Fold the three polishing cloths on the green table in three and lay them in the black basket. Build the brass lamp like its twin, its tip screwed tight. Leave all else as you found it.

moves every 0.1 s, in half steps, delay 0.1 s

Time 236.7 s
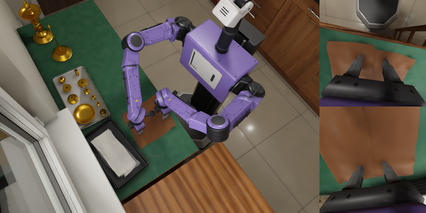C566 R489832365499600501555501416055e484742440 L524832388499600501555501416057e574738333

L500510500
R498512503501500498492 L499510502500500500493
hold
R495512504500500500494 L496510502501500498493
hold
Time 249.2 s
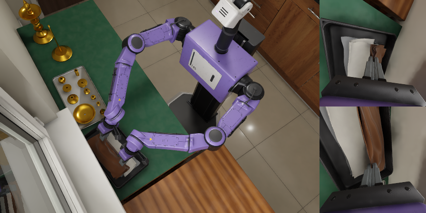C566 R447816345466590472431456442003e485742439 L474816313466590471431455443003e576759328

R527530524506500492500 L527532524506500492500
R526528522507500493500 L525530520507500490500
R523528520510500490500 L524528521508500488500
R522526517510500490500 L522526517510500490500
R517522514508500488500 L519520515510500490500
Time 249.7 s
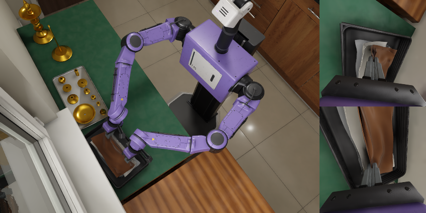C566 R453823350471593476429463440003e484743441 L480822318471593475429462441003e579762327

R514514512506500492500 L512514511507500493500
R507508507503500495500 L505508506
hold
L502500501501500498500
hold
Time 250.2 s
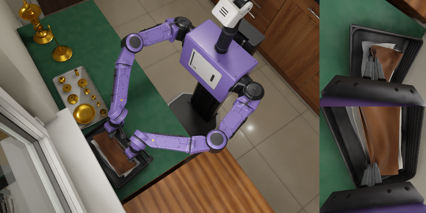C566 R455826353476595480427469439003e483744441 L482826320476595480427469439003e579763327

hold
L500500500
R500500500500500500510 L500500500500500500510
R501498498501500498504 L500500500501500498504
R503498499502500497506 L502498501
